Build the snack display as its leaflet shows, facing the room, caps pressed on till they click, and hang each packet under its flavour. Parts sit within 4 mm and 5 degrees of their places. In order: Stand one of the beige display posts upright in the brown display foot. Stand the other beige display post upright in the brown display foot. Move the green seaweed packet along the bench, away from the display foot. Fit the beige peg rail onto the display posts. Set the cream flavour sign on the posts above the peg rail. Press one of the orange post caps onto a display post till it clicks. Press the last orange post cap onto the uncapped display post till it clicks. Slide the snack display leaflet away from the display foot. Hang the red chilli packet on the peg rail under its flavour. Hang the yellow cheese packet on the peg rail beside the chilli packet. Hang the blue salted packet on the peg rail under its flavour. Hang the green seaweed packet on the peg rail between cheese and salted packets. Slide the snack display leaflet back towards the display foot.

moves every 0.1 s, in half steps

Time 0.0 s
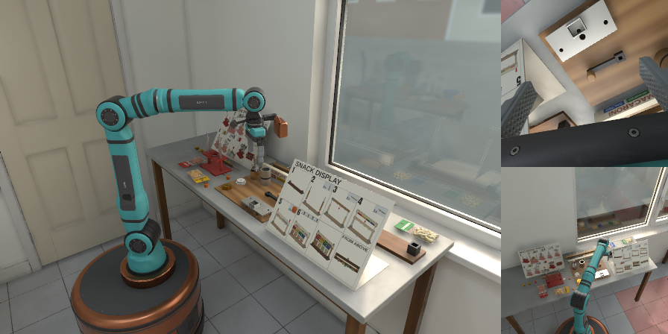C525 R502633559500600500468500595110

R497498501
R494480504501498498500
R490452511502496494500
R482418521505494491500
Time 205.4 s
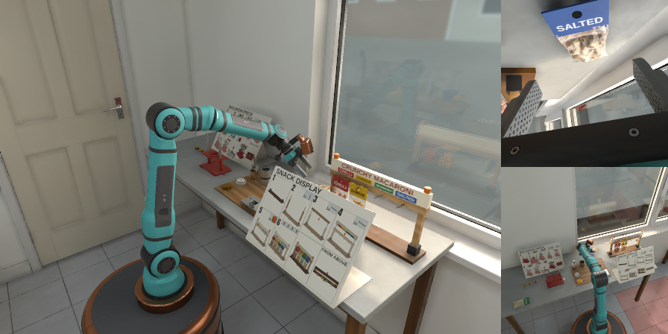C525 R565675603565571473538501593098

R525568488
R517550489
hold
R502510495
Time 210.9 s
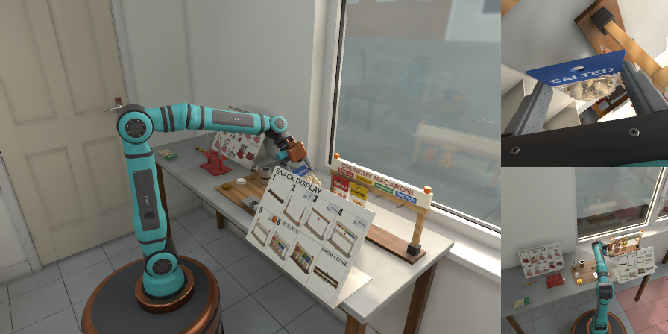C525 R551653555549580465587462532073

R517420380527542497500
R527422381528542498500
R536426381527540500500
R542432383526540500500
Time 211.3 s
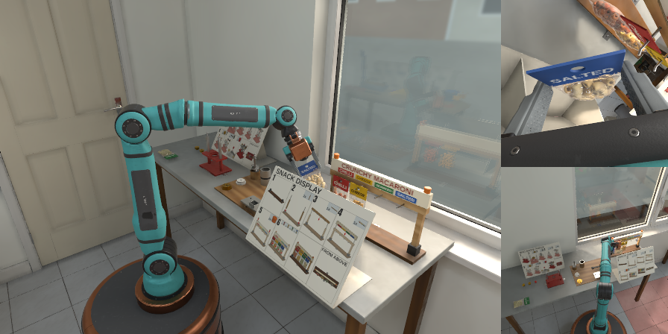C525 R555641536541585467591458506073

R551438383526540502500
R559446383526540504500
R567454384528538504500
R576464387529538506500
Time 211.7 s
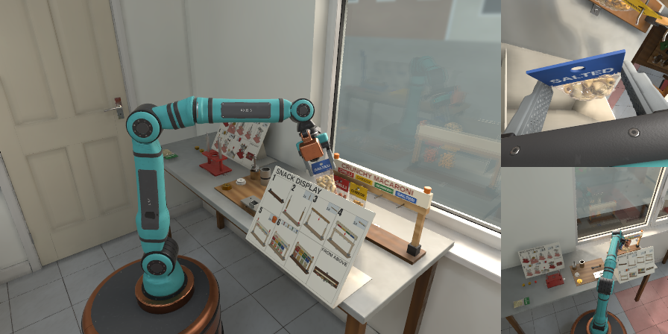C525 R564632518533590472590461480073

R582474391530538506500
R587486394529536508500
R590500398529536508500
R594514401528536509500
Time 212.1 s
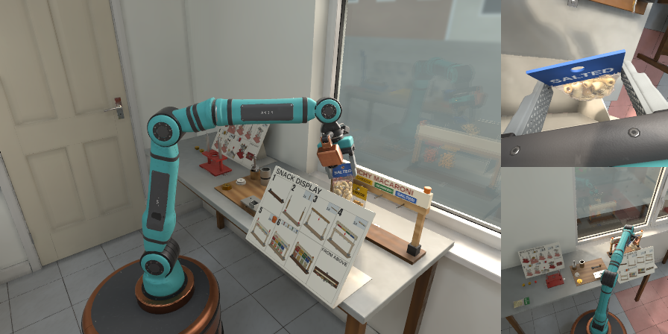C525 R578629501525595482585470456073

R595530405530536509500
R595544413529534510500
R595556419528532510500
R591568428527532509500
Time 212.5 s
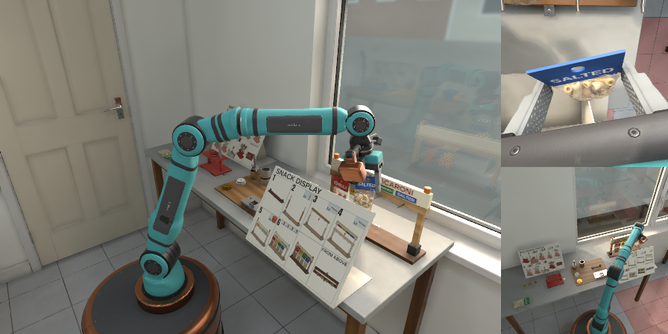C525 R593636486517598494576483437073

R587578435528532508500
R574574445525528507500
R558560459523524503500
R538540473517518502500
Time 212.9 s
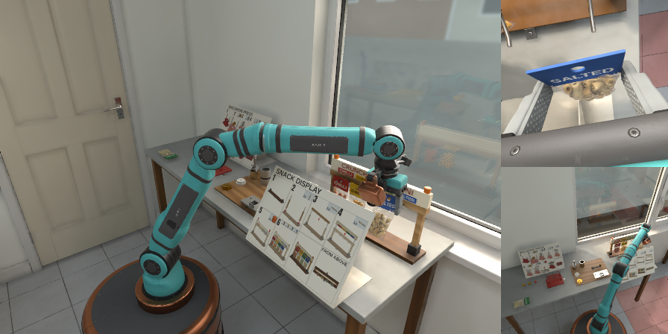C525 R606648477512599506565496424073

hold
hold
hold
hold
hold
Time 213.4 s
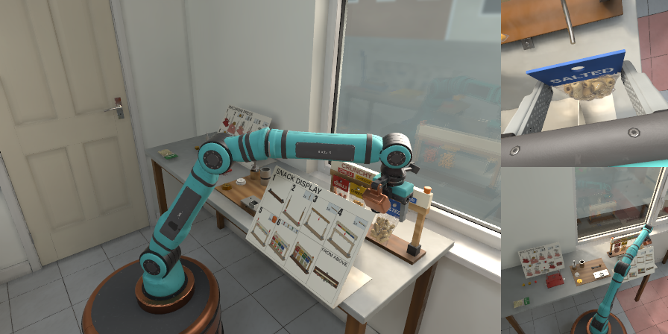C525 R609650475512599510561500421073

R497498500
R496498502
hold
R495496504
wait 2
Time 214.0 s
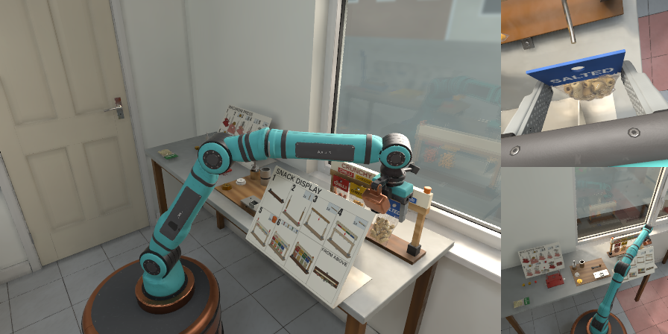C525 R609651475512599510561500421073

hold
hold
R507508508
R515516514
R519522517501500498500
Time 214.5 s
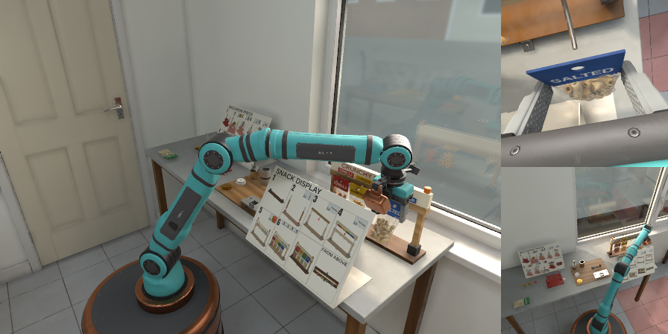C525 R610652476512599509561500421073

R519518517504500495500
R515510514506500492500
R510506513507500490500
R507504510509500489500
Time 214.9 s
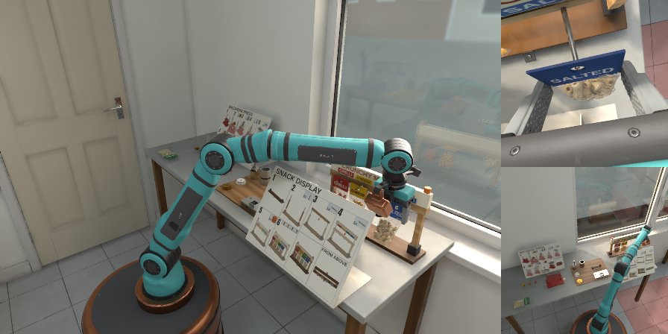C525 R613655478516598513561500421073

R507504510509502489500
R508504509509502489500
R508504509509500489500
R508502509508500489500
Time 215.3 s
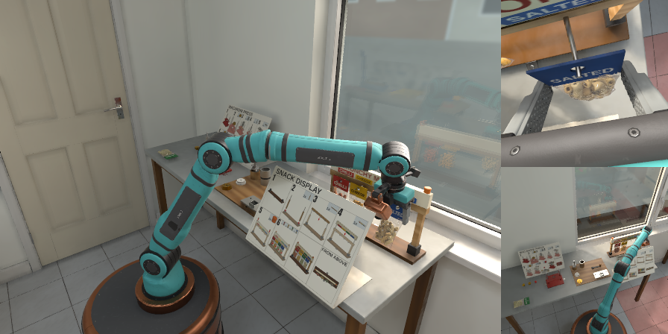C525 R614656480522596517561501421073

R508502509510500487500
R507500508508500486500
R507498508508500486500
R507498508510500487500
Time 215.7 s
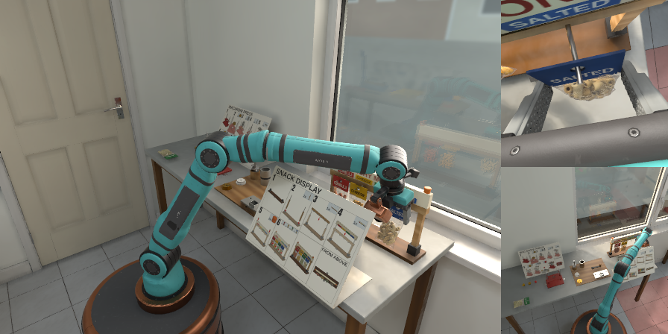C525 R616657481528593522561500421073

R507498508510500487500
R508500509510500487500
R508500509509500489500
R507500510509500489500
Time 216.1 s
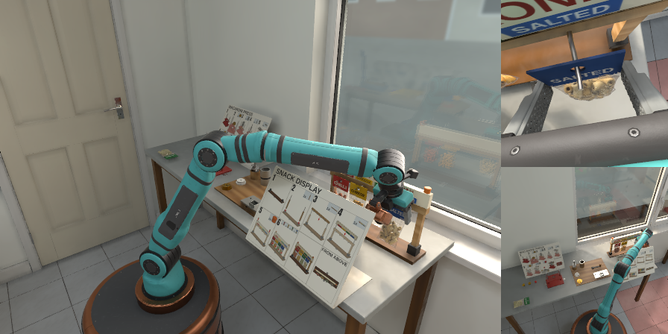C525 R618657482534590526561500421073

R507498508509500489500
R507498508509500489500
R505498506509500489500
hold
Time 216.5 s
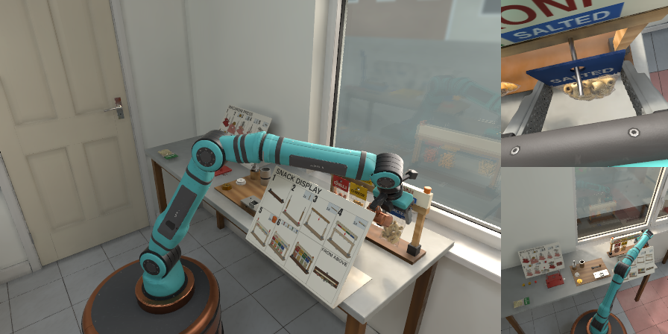C525 R619657483539587531561501421073

R499498504
hold
R499496502
R499496502
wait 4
R498494503
hold
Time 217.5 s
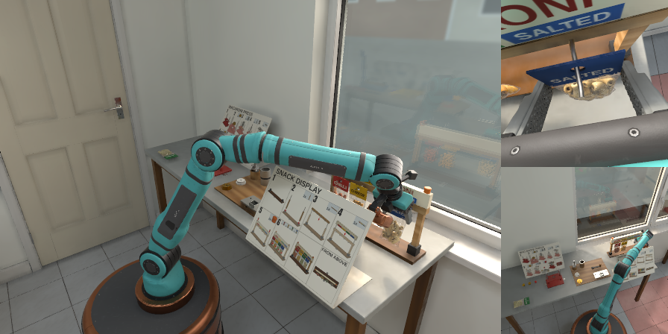C525 R619657483540586531561501421073

hold
R497496500501500498525
hold
hold
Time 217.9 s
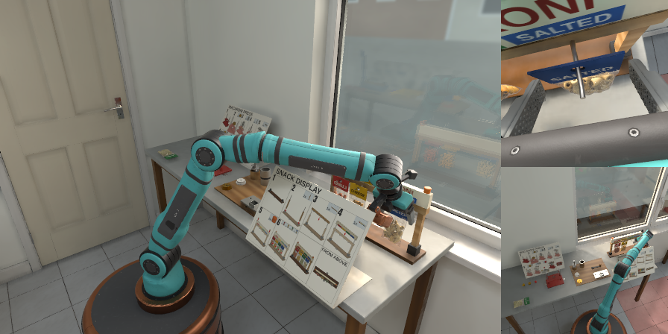C525 R619657484540586532561501421098

hold
R491482498
R480456490
R466432492497494498500
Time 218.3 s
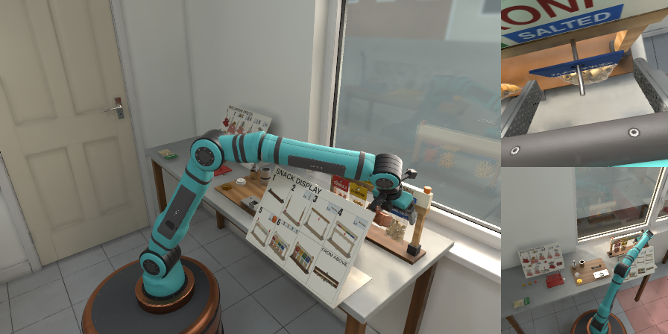C525 R619656483540586532561501421098

R456418504495480494500
R441416533490464490500
R427420564487448484500
R410422591485436481500
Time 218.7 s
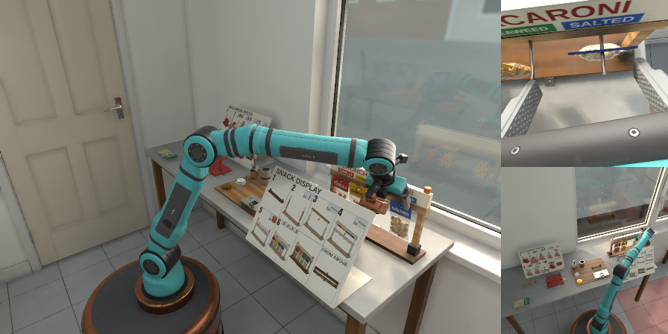C525 R611643486539585534572494431098

R393424608486432480500
R384426615487432480500
R379432619487432480500
R376436621489434479500
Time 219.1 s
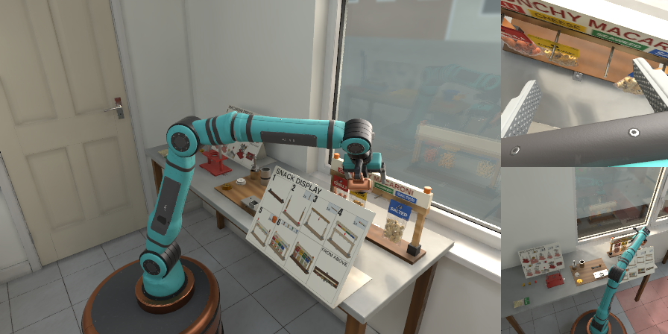C525 R594632503535584541591481463098

R375440623489436479500
R372444623491438478500
R370448622492438479500
R370452623491440479500
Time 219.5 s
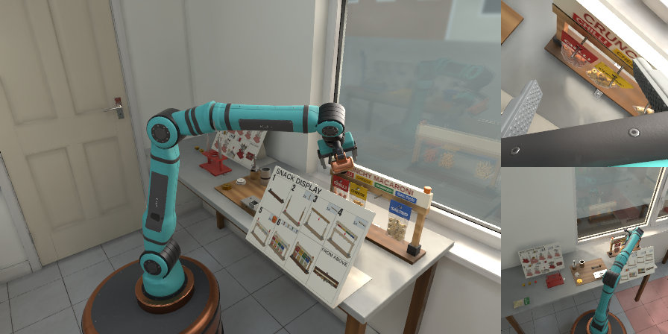C525 R574623523530583548595468497098

R368456623491440478500
R367458623493440478500
R366462623493440477500
R367466623495442476500
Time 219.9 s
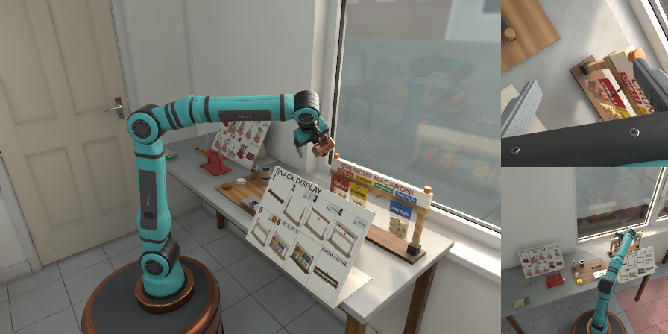C525 R554617542523582552586457528098

R367470622495442477500
R366472623497442477500
R365476622497442476500
R363480622498442474500
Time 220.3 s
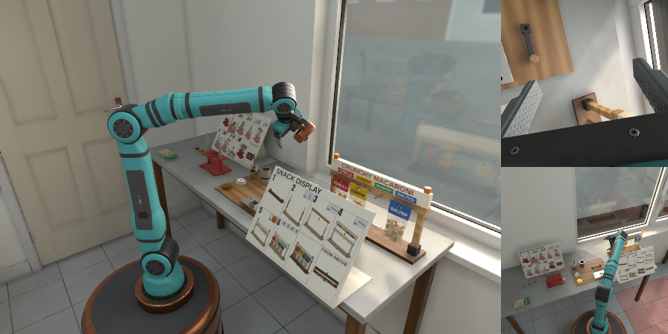C525 R533613561517581557566448554098

R362484622497442475500
R362488622498444476500
R362492622500444474500
R362494622499444474500
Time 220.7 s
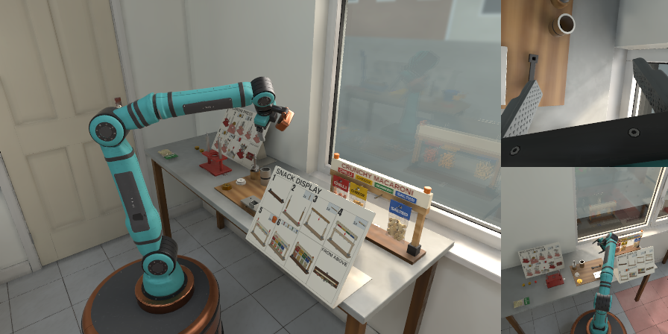C525 R512611580510580559539442572098

R363498620502444474500
R385500600502452478500
R425500564
hold
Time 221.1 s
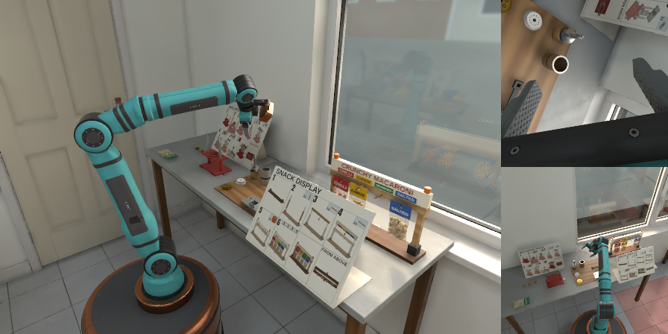C525 R494611597504579561511439578098

R487498510
hold
hold
hold
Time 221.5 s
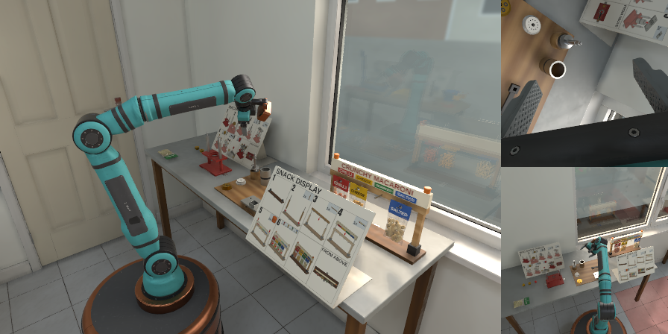C525 R492611598503579562509438578098

R498498500
hold
hold
R500500498
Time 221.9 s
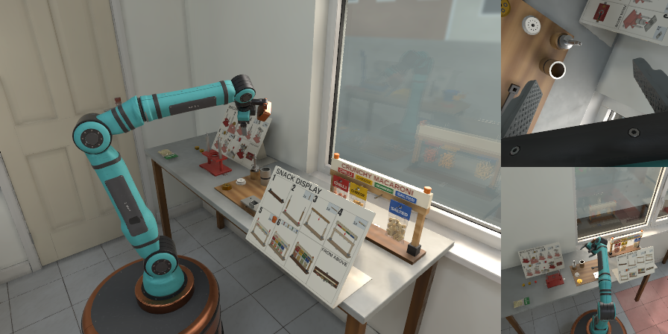C525 R492611598503579562509438578098

hold
hold
hold
hold
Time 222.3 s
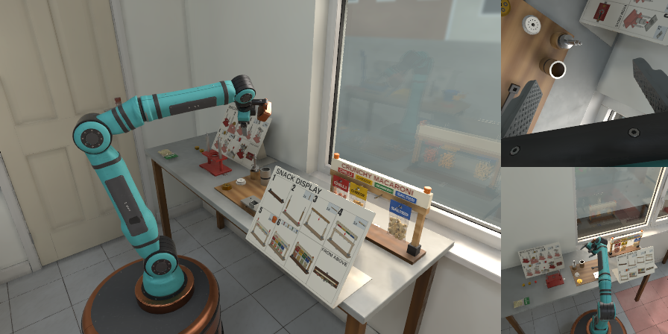C525 R492611598503579562509438578098

R456502537501482492500
R414506574502466482500
R379512604502452476500
R366514614504446472500
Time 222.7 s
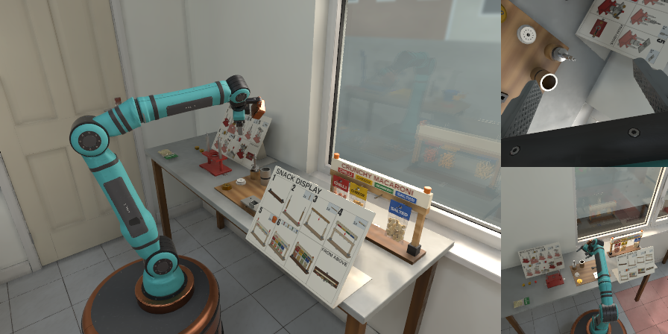C525 R483613607500578562494438578098

R365520616504444472500
R362524617505444472500
R361528617509444471500
R360532617510444472500
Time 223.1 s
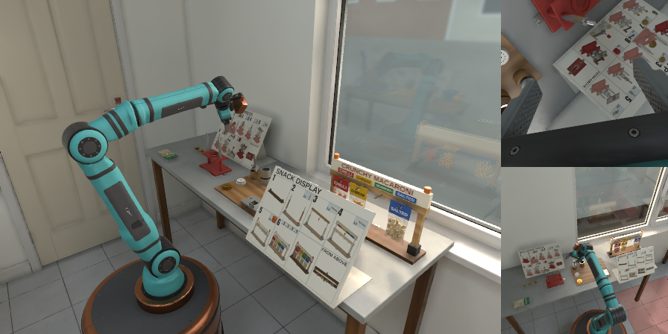C525 R462616625494578562462440571098

R364536617511444472500
R363540617509444472500
R366544617511444472500
R366548614512444472500
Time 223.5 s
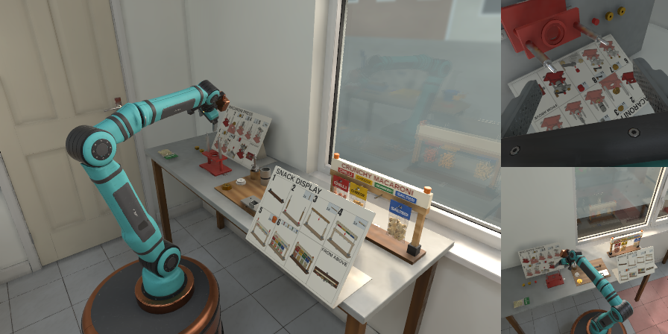C525 R441623644487577563434446552098

R366554615515444473500
R368560613514444474500
R369564612516444474500
R372568611516444474500
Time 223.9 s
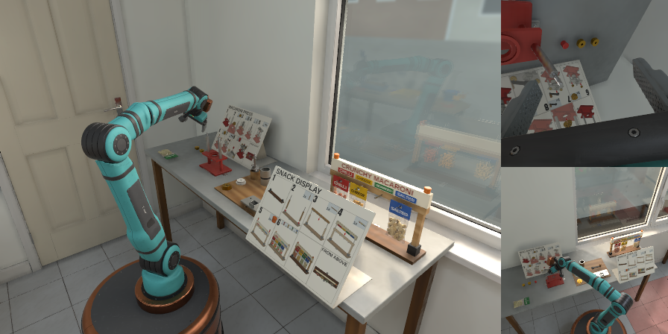C525 R421632662479575563414455525098

R374574608517444474500
R375578609517444474500
R377584606519444474500
R381590605519442474500
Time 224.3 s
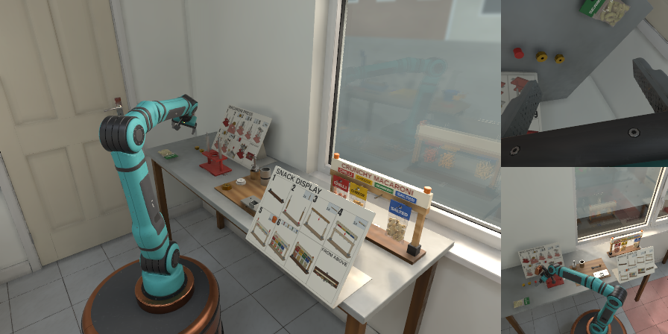C525 R402644680471573562405468494098

R386596601522442473500
R391602597522440471500
R399604587523438471500
R412606577524438472500
